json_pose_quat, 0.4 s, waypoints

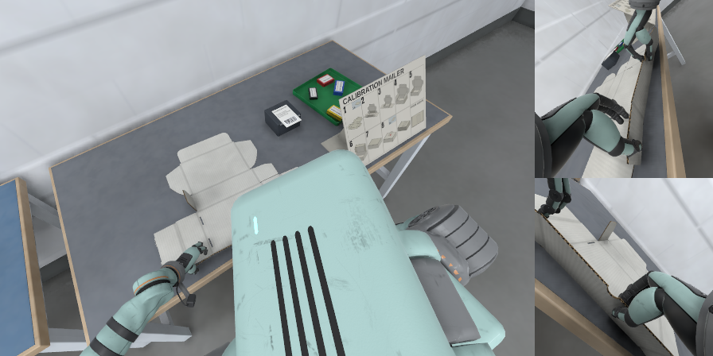R 357 -18 52, 14 0 -99, 99 0 14, 0, tips 13 31 104, 17 40 104, 4 41 103. L 356 180 64, 8 -8 -99, -68 72 -12, 40, tips 13 -13 105, 18 -66 105, 3 -66 105. Base. Camera 57 69 842, 49 -23 -84, -49 -87 -5
{"right": {"position": [0.357, -0.018, 0.052], "rotation": [0.050, 0.705, 0.705, 0.052], "gripper": 0.000, "thumb": [0.013, 0.031, 0.104], "index": [0.017, 0.040, 0.104], "middle": [0.004, 0.041, 0.103]}, "left": {"position": [0.356, 0.180, 0.064], "rotation": [0.022, -0.367, 0.928, -0.054], "gripper": 0.040, "thumb": [0.013, -0.013, 0.105], "index": [0.018, -0.066, 0.105], "middle": [0.003, -0.066, 0.105]}, "base": [0.000, 0.000, 0.000]}

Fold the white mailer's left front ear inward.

{"right": {"position": [0.360, -0.019, 0.046], "rotation": [0.048, 0.706, 0.705, 0.049], "thumb": [0.016, 0.057, 0.090], "index": [0.016, 0.026, 0.096], "middle": [0.004, 0.035, 0.100]}, "left": {"position": [0.410, 0.159, 0.072], "rotation": [0.009, -0.258, 0.966, -0.033], "thumb": [0.012, -0.013, 0.105]}}
